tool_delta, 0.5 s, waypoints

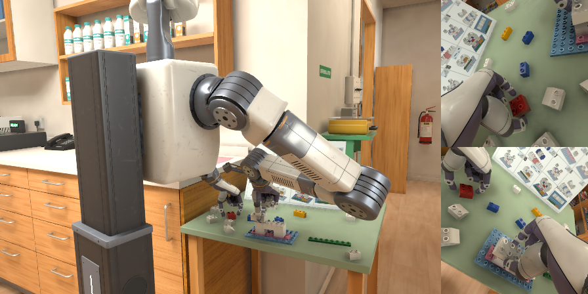R 126 375 1043, -3 100 1, 45 0 89, 14, tips 15 26 124, 15 66 125, 7 45 62, -10 43 56, -22 41 51. L 29 424 1215, 0 100 0, -98 0 -20, 28, tips 15 -17 124, 15 -77 125, 6 -43 74, -10 -40 66, -22 -39 60. Base. Camera 447, 0 14 99, 100 3 0

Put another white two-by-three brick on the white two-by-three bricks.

R500500514500500500486t505541480i509458477m500500501r500499500l501500500 L501500503500500500499t500500500i500500500m500500500r500500500l500500500 B500500500
